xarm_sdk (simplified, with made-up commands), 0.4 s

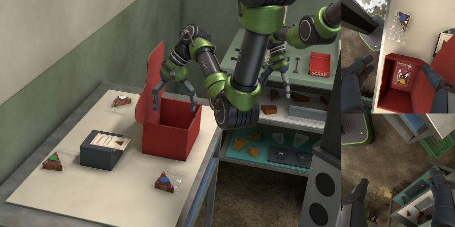R 574 -406 960, 0 0 -100, 100 0 0, 126, tips 0 -75 146, 12 74 147, -12 74 147. L 472 168 1059, -22 7 -97, 69 72 -11, 104, tips 0 61 146, 12 -60 146, -12 -60 146. Base. Camera -826 1155 1849, 72 -54 -45, -57 -82 6
right.set_servo_cartesian([574.3, -406.3, 959.9, -179.9, -0.1, 90.0])
right.set_gripper_position(850)
right.move_thumb(0.0, -74.8, 145.6)
right.move_index(11.5, 73.6, 146.7)
right.move_middle(-11.5, 73.6, 146.7)
left.set_servo_cartesian([472.5, 168.3, 1058.7, -173.7, -11.9, 135.0])
left.set_gripper_position(699)
left.move_thumb(0.0, 61.1, 145.7)
left.move_index(11.5, -59.8, 146.5)
left.move_middle(-11.5, -59.6, 146.4)
base.move(0.0, 0.0, 0.0)

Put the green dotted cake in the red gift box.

right.set_servo_cartesian([574.8, -406.4, 959.6, -179.9, -0.1, 90.0])
left.set_servo_cartesian([412.6, 282.0, 1067.9, -169.2, -21.0, 142.9])
left.set_gripper_position(702)
left.move_thumb(0.0, 61.4, 145.7)
left.move_index(11.5, -60.2, 146.4)
left.move_middle(-11.5, -60.0, 146.4)
base.move(0.0, -0.2, 0.0)
